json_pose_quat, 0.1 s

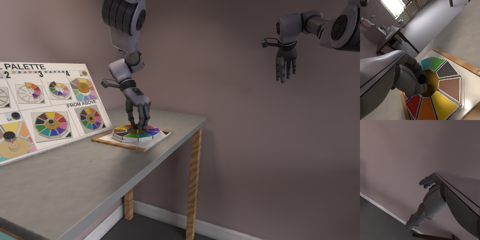R 505 -191 241, 0 -17 -99, 98 -22 4, 96, tips 15 -12 123, 26 105 124, 5 106 125, -16 106 122, -40 102 103. L 305 378 54, 0 -1 -100, 48 88 -1, 26, tips 15 -27 124, 22 -69 125, 5 -66 125, -12 -43 56, -28 -40 51. Base. Camera -475 128 286, 96 10 -25, 12 -99 5
{"right": {"position": [0.505, -0.191, 0.241], "rotation": [0.065, 0.779, 0.622, -0.052], "gripper": 0.096, "thumb": [0.015, -0.012, 0.123], "index": [0.026, 0.105, 0.124], "middle": [0.005, 0.106, 0.125], "ring": [-0.016, 0.106, 0.122], "little": [-0.040, 0.102, 0.103]}, "left": {"position": [0.305, 0.378, 0.054], "rotation": [0.001, 0.248, 0.969, -0.006], "gripper": 0.026, "thumb": [0.015, -0.027, 0.124], "index": [0.022, -0.069, 0.125], "middle": [0.005, -0.066, 0.125], "ring": [-0.012, -0.043, 0.056], "little": [-0.028, -0.040, 0.051]}, "base": [0.000, 0.000, 0.000]}

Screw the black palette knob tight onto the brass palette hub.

{"left": {"position": [0.305, 0.378, 0.076], "gripper": 0.044, "thumb": [0.015, -0.017, 0.124], "index": [0.023, -0.079, 0.125], "middle": [0.005, -0.078, 0.125], "ring": [-0.012, -0.040, 0.062], "little": [-0.028, -0.039, 0.055]}}
